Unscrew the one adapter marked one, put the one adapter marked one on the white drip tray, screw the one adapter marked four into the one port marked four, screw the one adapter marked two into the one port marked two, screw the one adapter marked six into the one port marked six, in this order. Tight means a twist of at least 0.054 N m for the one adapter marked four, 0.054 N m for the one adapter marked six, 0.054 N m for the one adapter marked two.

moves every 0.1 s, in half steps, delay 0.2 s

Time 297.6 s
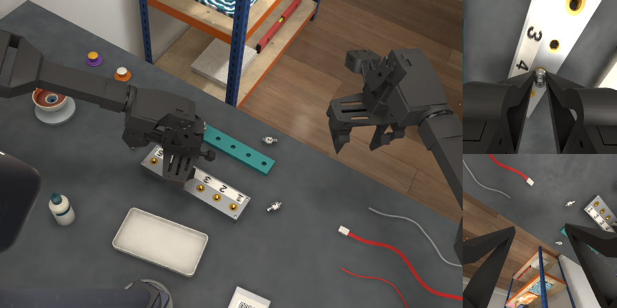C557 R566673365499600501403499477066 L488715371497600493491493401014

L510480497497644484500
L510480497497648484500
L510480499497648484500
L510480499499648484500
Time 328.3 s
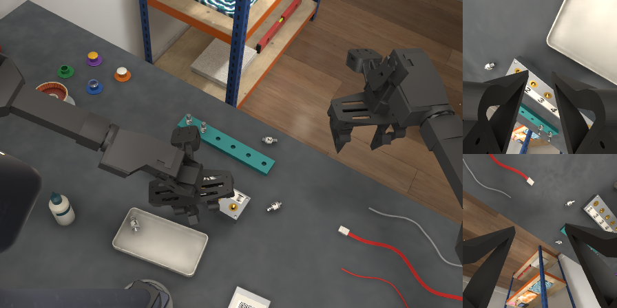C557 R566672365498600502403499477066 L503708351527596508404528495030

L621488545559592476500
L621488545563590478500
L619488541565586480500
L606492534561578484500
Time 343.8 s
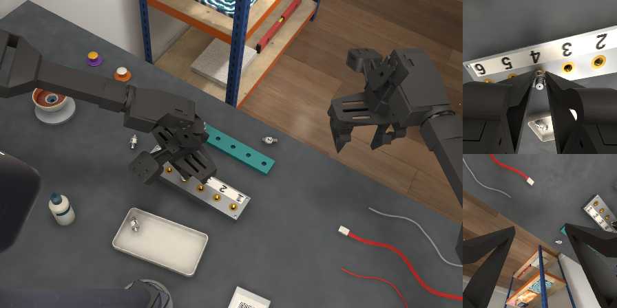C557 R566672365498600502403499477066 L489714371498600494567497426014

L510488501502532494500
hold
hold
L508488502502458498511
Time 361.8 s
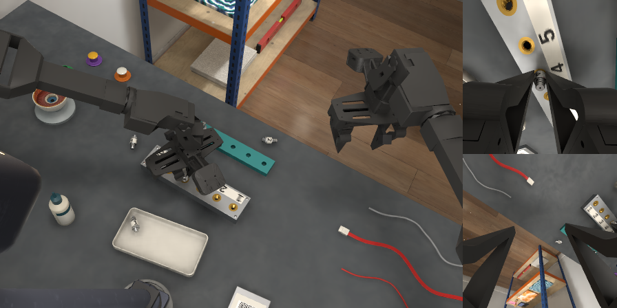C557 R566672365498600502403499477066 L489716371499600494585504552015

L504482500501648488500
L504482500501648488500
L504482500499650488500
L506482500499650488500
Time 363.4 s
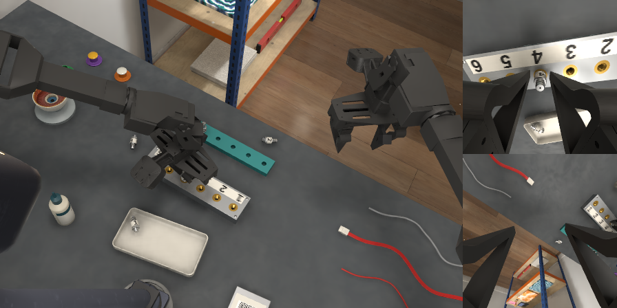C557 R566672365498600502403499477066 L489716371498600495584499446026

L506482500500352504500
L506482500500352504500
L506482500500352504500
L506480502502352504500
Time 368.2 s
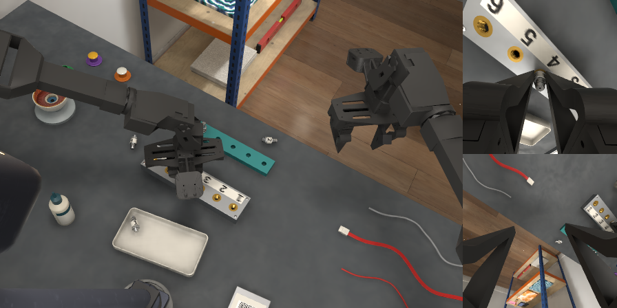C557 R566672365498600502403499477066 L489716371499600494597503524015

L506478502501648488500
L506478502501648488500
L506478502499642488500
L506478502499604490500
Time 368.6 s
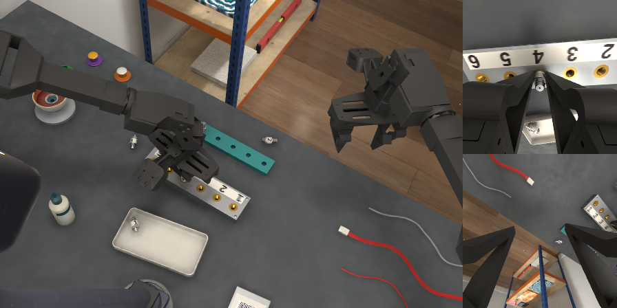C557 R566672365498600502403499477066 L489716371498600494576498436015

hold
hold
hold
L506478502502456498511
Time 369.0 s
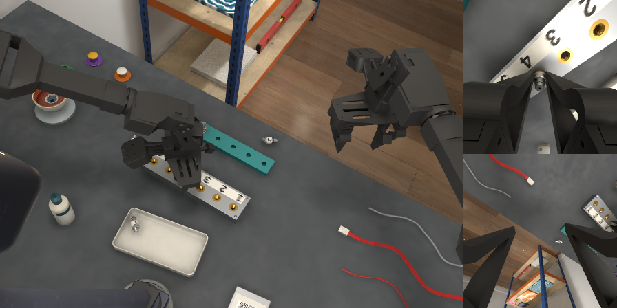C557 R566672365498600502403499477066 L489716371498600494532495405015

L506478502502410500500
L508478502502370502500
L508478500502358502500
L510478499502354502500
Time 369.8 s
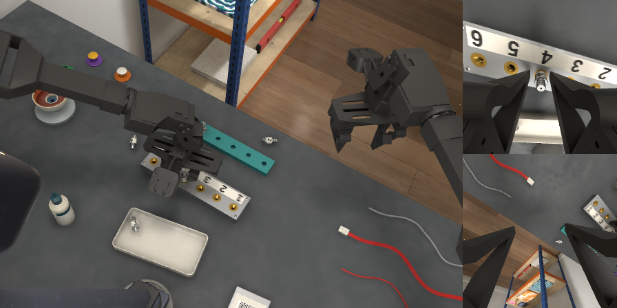C557 R566672365498600502403499477066 L489716371498600495599502484026

L508480500502352502500
L508480502502352502500
L508480502502352502500
L508480502502352502500
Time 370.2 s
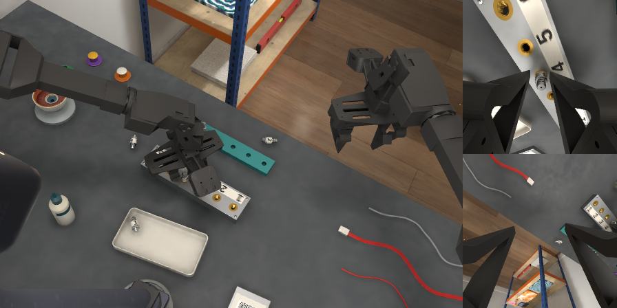C557 R566672365498600502403499477066 L489716371498600494578506562026

L506480502502352502500
L506480502502352502500
L506480502500354504500
L504480502500352504500
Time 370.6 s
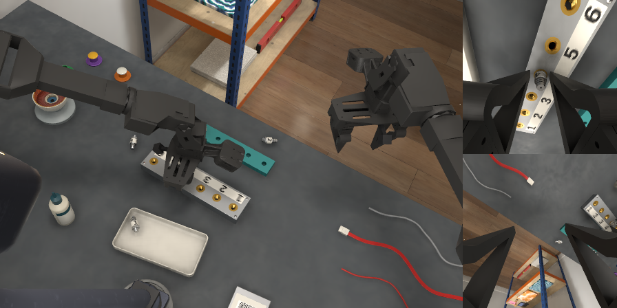C557 R566672365498600502403499477066 L489716371498600494506506600026

L504480504500352504500
L504480504502352504500
L504480504502352504496
L504478502502352504500
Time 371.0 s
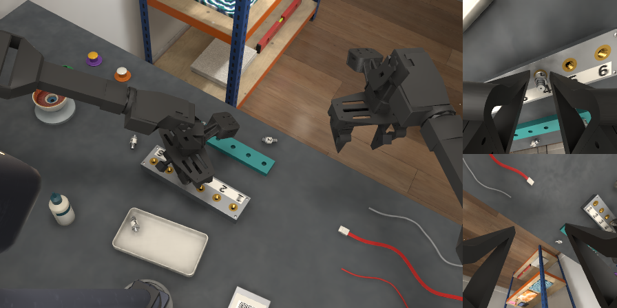C557 R566672365498600502403499477066 L489716371498600494431503572026

L504478502502352504500
L504478502502354502500
L504478502502354502500
L504478502502352502500
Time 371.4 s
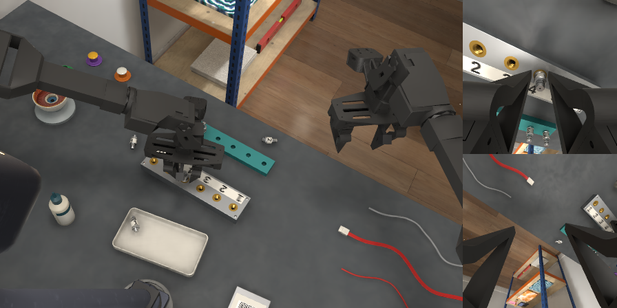C557 R566672365498600502403499477066 L489716371498600494400498497022

L504478502502352504500
L504476502502352504500
L506476502502360502489
L506476502502396500500
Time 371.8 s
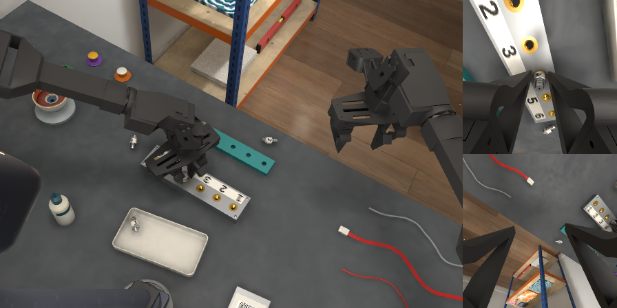C557 R566672365498600502403499477066 L489716371498600494435494425022

L506474502502446498500
L506474502502520494500
L506474502501582490500
L506476502499626488500
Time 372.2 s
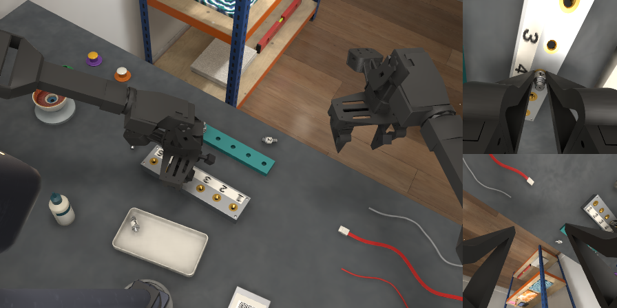C557 R566672365498600502403499477066 L489716371498600494482494402015

L506476500499644486490
L506476500499648486500
L506476500499648486500
L506476500499648486500
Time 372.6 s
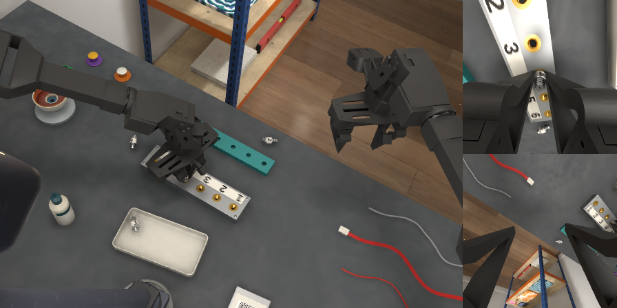C557 R566672365498600502403499477066 L489716371498600495433495426015

L504476500499648486500
L504476500499648486500
L504476498499648486500
L504476498499648486500
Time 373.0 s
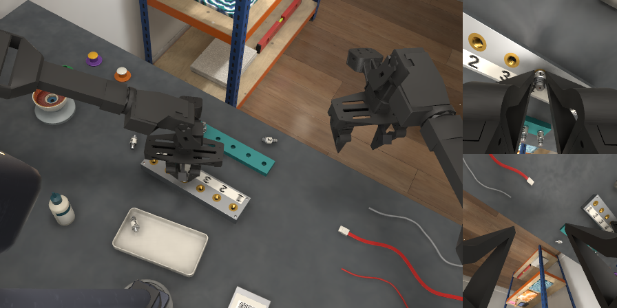C557 R566672365498600502403499477066 L489716371498600495400499510014

L504476498499648488500
L504476498499648488500
L504476498499648488500
L504476500499650488500
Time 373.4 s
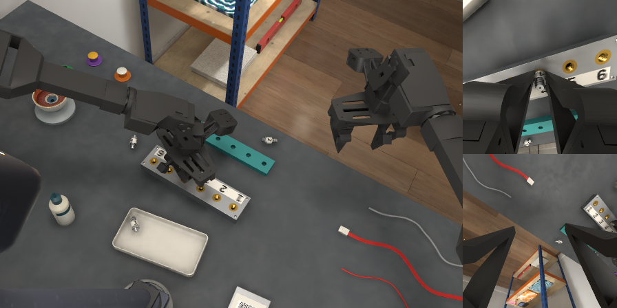C557 R566672365498600502403499477066 L489716371499600494440504580014

L504476500499650488500
L504476500499650488500
L504476502499648488500
L502476502499648488500
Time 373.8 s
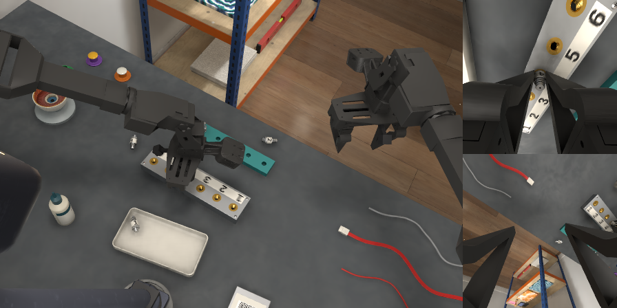C557 R566672365498600502403499477066 L489716371499600494519506598014

L502478502499648488500
L504478502499648488500
L504478502501648488500
L504478502501648488500
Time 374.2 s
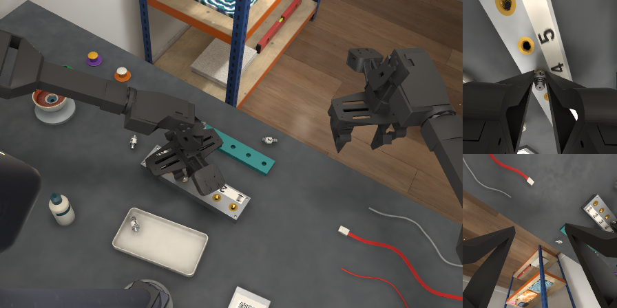C557 R566672365498600502403499477066 L489716371499600494586504551014

L504478502501650488500
L504478502501650488500
L506478502501650488500
L506478502499650488500
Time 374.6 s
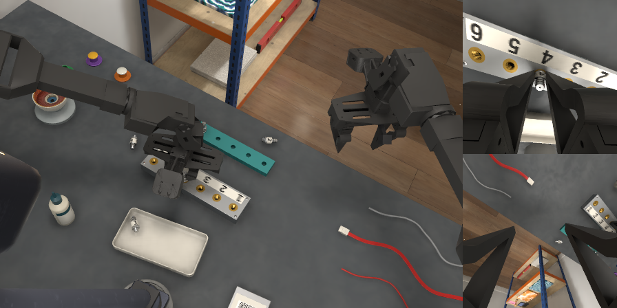C557 R566672365498600502403499477066 L489716371498600494596500472014

L506478502499642488500
L506478502499602490500
L506478502500558492500
hold
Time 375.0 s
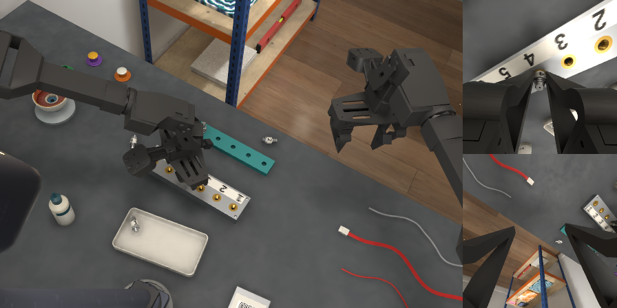C557 R566672365498600502403499477066 L489716371498600494545496411014

hold
L508478500502458496511
L508478502502414500500
L508478502502378502500
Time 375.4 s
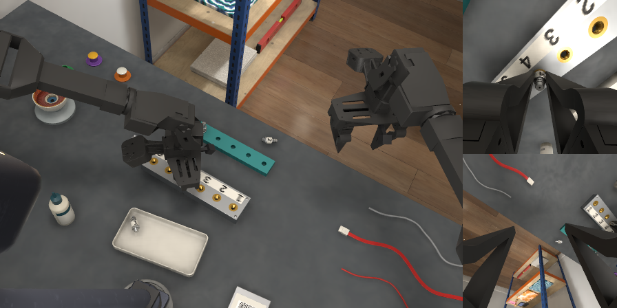C557 R566672365498600502403499477066 L489716371498600494530495405014

L508478500502366502500
L508478500502364502500
L508478500502362502500
L508478500502362502500
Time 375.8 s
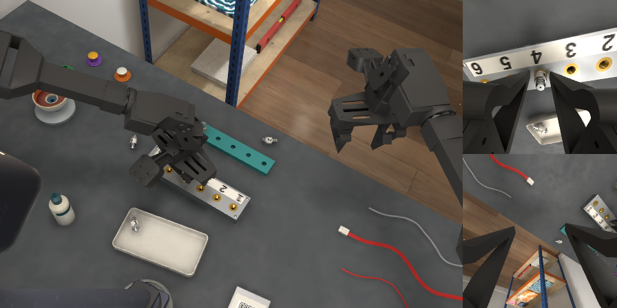C557 R566672365498600502403499477066 L489716371498600494581499442025

L508478500502362502500
L508478500502362502500
L508476500500362502500
L506476500500362502500
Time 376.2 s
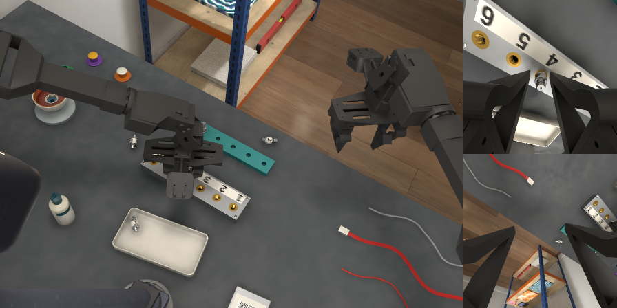C557 R566672365498600502403499477066 L489716371498600494600503506025

L506476500500362502497
L506476502502362502500
L506476502502362502500
L506476502502362502500
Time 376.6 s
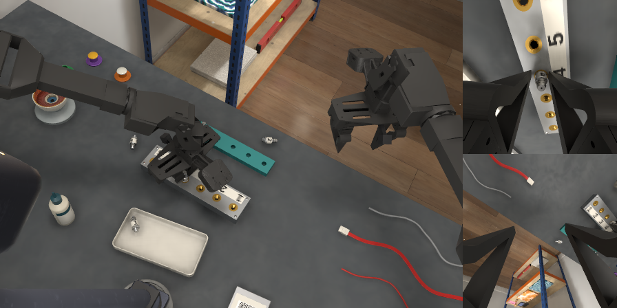C557 R566672365498600502403499477066 L489716371498600494560506580022

L506478502502362502500
L508476502502360502500
L508476502502362502500
L508476502502362502500
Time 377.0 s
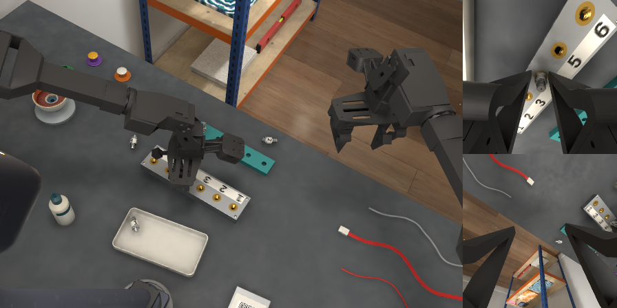C557 R566672365498600502403499477066 L489716371498600494486506599022

L508476502502368502485
L508476502502402498500
L508476502502450496500
L508476504500518492500
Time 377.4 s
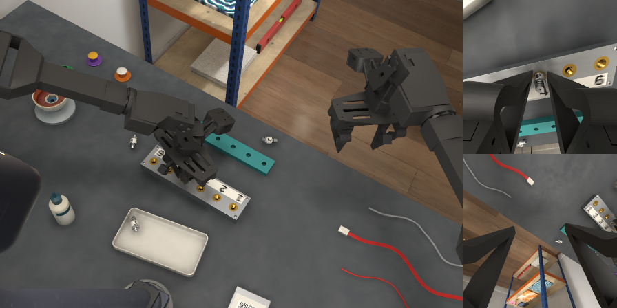C557 R566672365498600502403499477066 L489716371498600494422502562016

L508476504499576490500
L508476504499614486500
L508476504499630486500
L508476504499634486500
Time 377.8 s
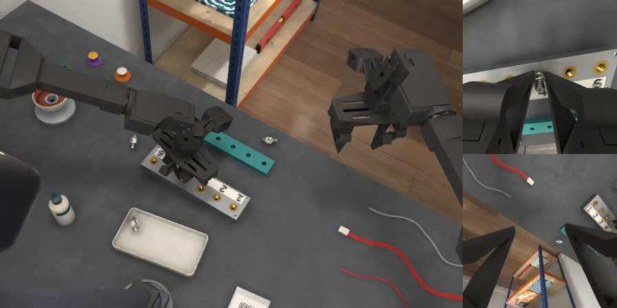C557 R566672365498600502403499477066 L489716371498600494428503570014

L508476504499634486500
L508476502499636486500
L508476502499636486500
L508476502499636486500
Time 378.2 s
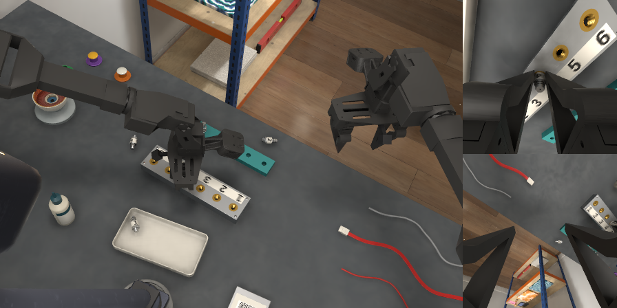C557 R566672365498600502403499477066 L489716371498600494495506600014

L508476500499636486500
L508476500499636486500
L508476498499638486500
L508476498499638488500
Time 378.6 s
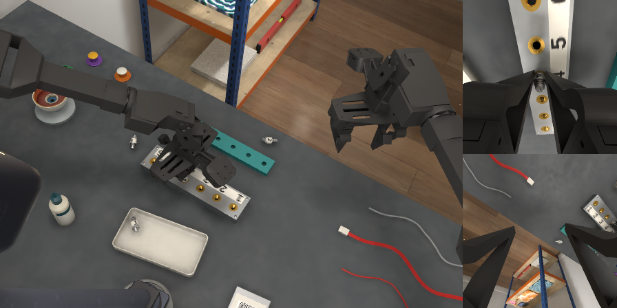C557 R566672365498600502403499477066 L489716371498600494558506581014

L508476500499638488500
L506476498499638488500
L506476498499632488500
L506478498499596490500
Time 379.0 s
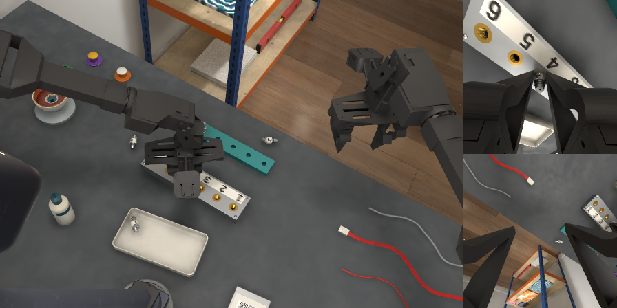C557 R566672365498600502403499477066 L489716372498600495600502510015

L504478496500556494500
hold
hold
L502478492500550496500
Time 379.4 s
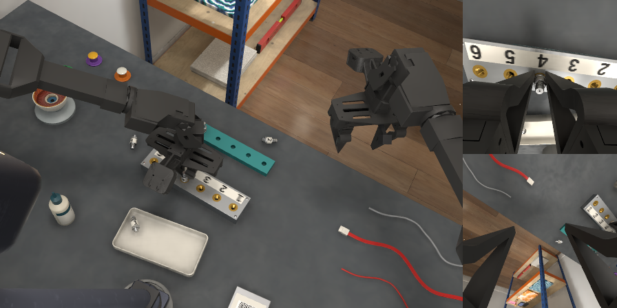C557 R566672365498600502403499477066 L490716372499600495592499461014

L502478492500596492500
L502478492500630492500
L498480492498634492500
L495480490498602496500
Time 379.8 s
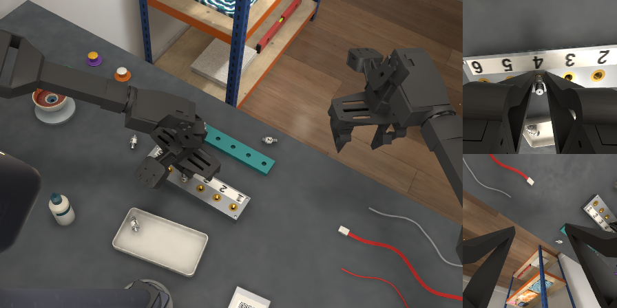C557 R566672365498600502403499477066 L490716373500600496577497436012

L492482493498564498514
hold
hold
hold
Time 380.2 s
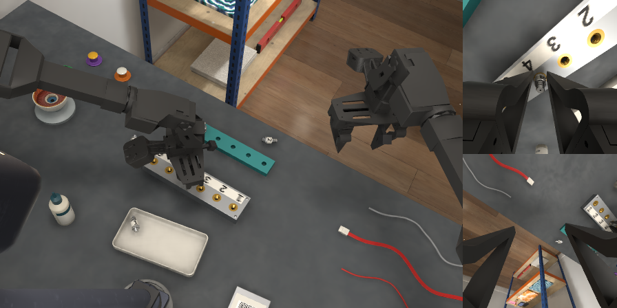C557 R566672365498600502403499477066 L490715372499600495533495406022

hold
hold
R500480500 L508462498502502494504
R500478500504500504500 L512444497501500490500
R504478506504502502500 L510422501
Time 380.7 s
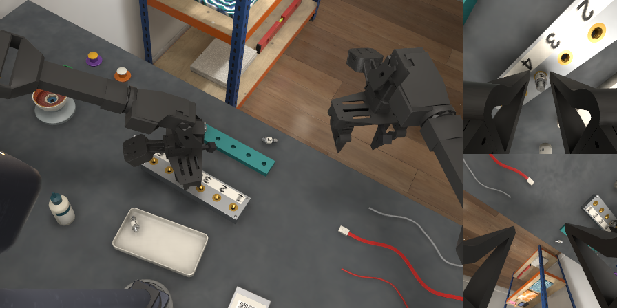C557 R566672365498600502403499477066 L490716372499600494531495405027

R513480511502504500500 L506402508501494488500
R523478519502506496500 L493392524501482488500
R531482522500508492500 L475392546500464492500
R531482522499510490500 L456396573500442494503
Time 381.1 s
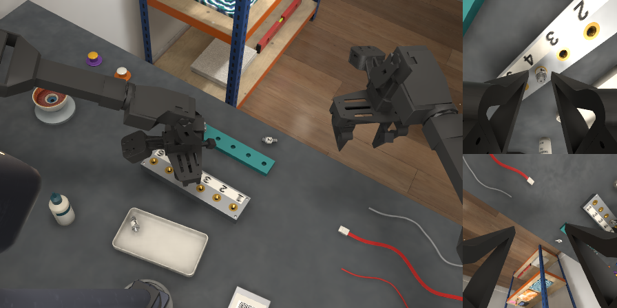C557 R567671365498600502402499478066 L489711372498600494532495405030

R527484518 L438402592500426494500
R519486513 L428404603500414496500
L425402609500408496500
L425398617502404494500
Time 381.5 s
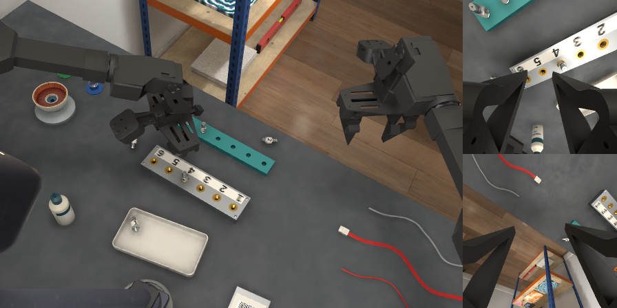C557 R571670368502600501402502482066 L484702380499600494554496416033

L425396623502404492500
R502490504 L423396625502404492500
L421398621502406494500
L425404611502410494500
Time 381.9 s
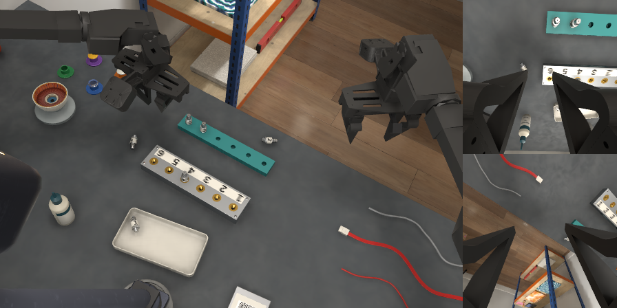C557 R572670368503600501402503482066 L472690399501600494591496459033

L436412598502418494500
L451426577504438494500
L467440554504458494500
L482450531
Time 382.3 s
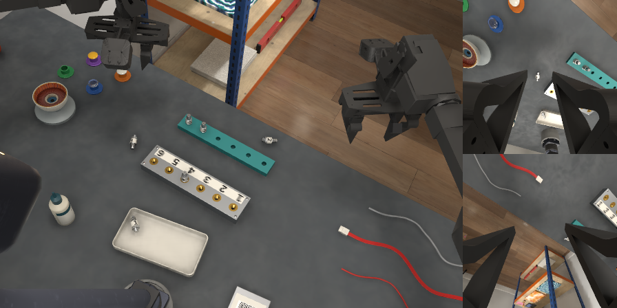C557 R572670368503600501402503482066 L460681416502600493600498505033

L493458516506488492500
hold
R502490504
R502490504502500500464
